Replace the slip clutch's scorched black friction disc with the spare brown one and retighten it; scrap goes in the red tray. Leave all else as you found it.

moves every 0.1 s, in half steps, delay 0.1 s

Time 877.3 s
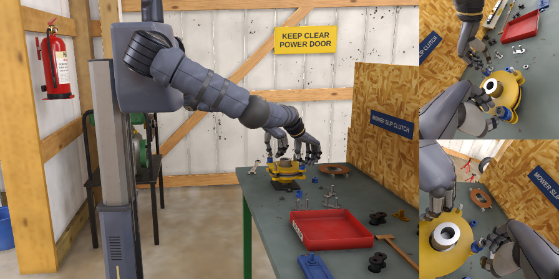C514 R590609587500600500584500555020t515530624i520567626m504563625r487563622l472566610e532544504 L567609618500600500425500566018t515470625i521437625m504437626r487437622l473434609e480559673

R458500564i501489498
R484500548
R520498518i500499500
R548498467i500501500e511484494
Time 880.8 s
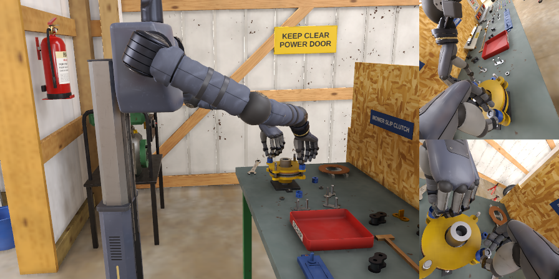C514 R590608592502600503554496584016t515532624i521564625m504562626r487563622l472564610e533542505 L562608616502600497451504587017t515469625i521437625m504439626r487437622l473435609e482555676

Rt500499500i500496500m500499499r500495500l500494500 Li500505500m500501499r500505500l500505500
Ri500496500m500500499r500495500l501494500 Lt500496499i500501500m500502499r500507500l500506500
Rr500495500l501494500 Lt501489498i500502499m500502499
Rt501507498i499499499m500495499l500499499 Lt501486496i500503498m500504498
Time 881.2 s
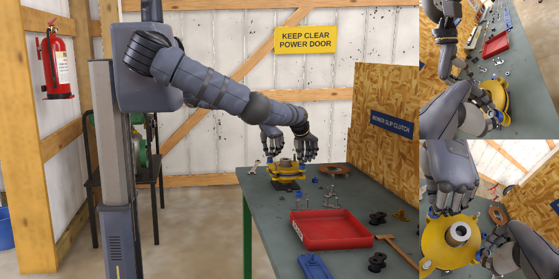C514 R590608592502600503554496584014t515532625i521561625m504561626r487558622l472558610e533542505 L562608616502600497451504587014t515470625i521441626m504441626r487442622l473441609e482555675

Rt501510498i499497499 Li500504498
Ri500498499 Lt501489497i499506498m501505498l500501500
Rt501509498i500497499m501495498
Rt501510497i500496498
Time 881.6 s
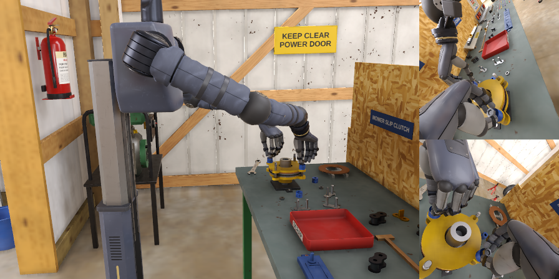C514 R590608592502600503554496584011t515533624i521560625m503560626r487554622l472555609e533542505 L562609616502600497451504587011t515467624i521440625m504441625r487447622l473445609e482555676

hold
Rt500509497
hold
R500498500 L500498498
R500496500 L500496498
hold
R500496498 L500496498t501487496i500506498
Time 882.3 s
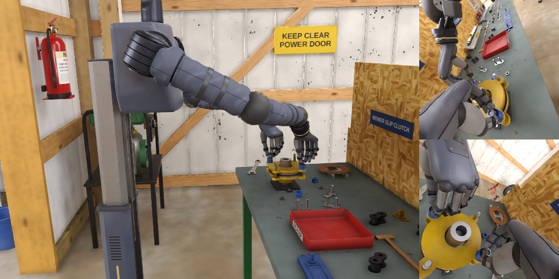C514 R590608592502600503554496584011t515534624i521559624m504560626r487554622l472556609e533542505 L562608616502600497451504587012t515468625i521441625m504442626r487447622l473445609e482555676

R500494498t500511497m500494498 L500494498t501485495i500507498m500505498
Rt500512496i500496499m500493497
Rt500514496 L500494498
R500492498i499495499 L500492498
R497484496t499508498i499498500 L500488502t500488496i499506498
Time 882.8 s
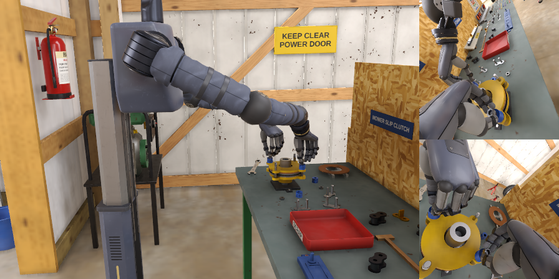C514 R590607592502600503554496584010t516535624i522559625m503560626r487554622l472556609e533542505 L562607616502600497451504587010t515467624i521441625m504442626r487447622l473445609e482555676

R498474490500504500500i499497499e510484480 L501482506500498502500t500490497i499505498m500504498
R491478467500514500500 L503482522500490502500
R481490439500526500500 L503484536500482500500i500506498
R475498417500534500500t498509497 L504492550500476500500
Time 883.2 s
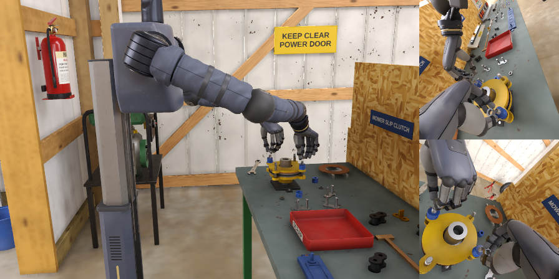C514 R588603587503600503560496580010t516534624i521559625m503560626r487554622l472556609e534540499 L563604619502600497446504584011t515466624i521440625m503441626r487447622l473445609e481553677

R473500410500536500500t498510497i500496499 L507502562500472500500e472486514
R475510411500534502500t499512496m501492497 L509520563500472500500
R477522419500530502500i500495499 L508538558502476500500
R485552448500522500500t499512496 L506560538502482500500
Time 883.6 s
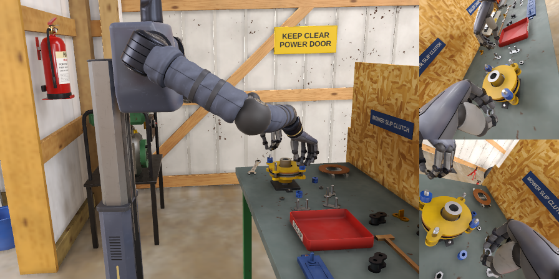C514 R583604567503600503579496562010t515535624i521559625m503560626r487554622l472556609e529544481 L565606632503600497431504572010t515466624i522440625m503441626r487447622l473445609e476550681

R493582477500512500500t498510497i500497499 L504580518500488500500
R499596494498506502500t498508497m501492496e482538522 L501588506
R502596500i500498499e486532530 L500586502
R500584502e486530530 L500574500t499491498
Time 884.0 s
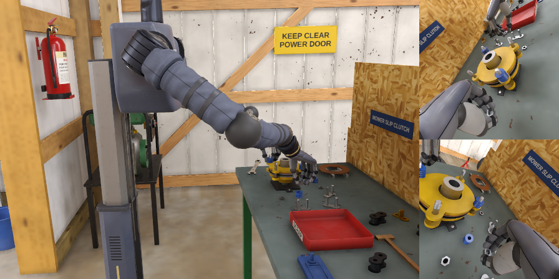C514 R581622562503600502584497555010t515534624i521559625m504560626r487554622l472556609e523552478 L565623636503600497425504567010t515466624i522440625m503441626r487447622l473445609e474556677

R498566500t498511497e486524523 L500560498i499507498
R498546500t499513496i499497499 L500542498i499506498
R500532498t498509497i499499499m500493497 L500528498
R500516500 L500514500
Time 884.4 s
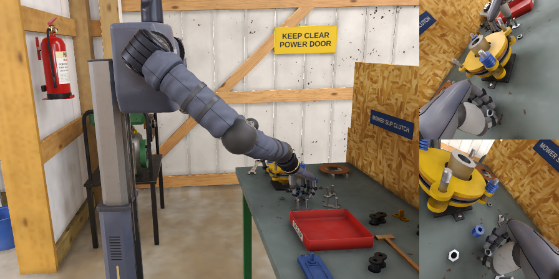C514 R581635563503600502584497555010t515534624i521559625m504560626r487554622l472556609e520557484 L565635636503600498426504567011t514467625i521441625m503442626r487447622l473445609e475562671

Rt498508498i500498500 Lt501489497i499505499
Lt501488496i499506498
Lt501487496m501505498
Lt501486495i500508497
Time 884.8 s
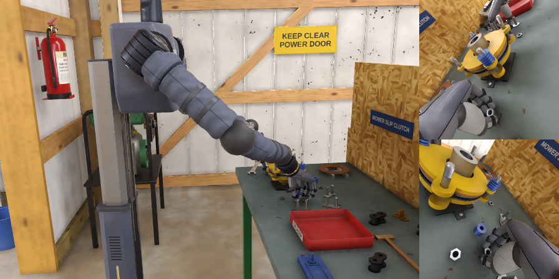C514 R581636562503600502584496555010t515534624i521559625m503560626r487554622l472556609e520558485 L565636636503600498425504567011t515466624i521440626m503441626r487447622l473445609e475562671

Lm501506498
Rt499505499i500499500m501496499 Lt500492498i500504499m500503499
Rt500501500i500499500m500499500 L500502498t500499500i499500500m500501500
R500498500t500498500i500501500m500501500r500502500l500501500 Lt500502500i499498500m500499499r500498500l500498500
